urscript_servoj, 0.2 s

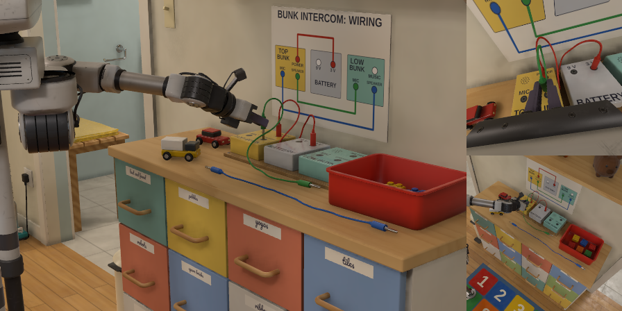R joints -94 98 91 124 145 59 -79, 756 304 105, 78 41 -47, 47 -88 1, 12. Torso joints 512. Camera 355 -1615 548, 16 95 -26, 98 -17 -2
servoj([-1.6343, 1.7073, 1.5968, 2.1569, 2.5280, 1.0242, -1.3825])
rq_move(227)
set_torso([0.512])

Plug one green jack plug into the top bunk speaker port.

servoj([-1.6330, 1.6973, 1.6056, 2.1572, 2.5422, 1.0250, -1.3853])
rq_move(254)
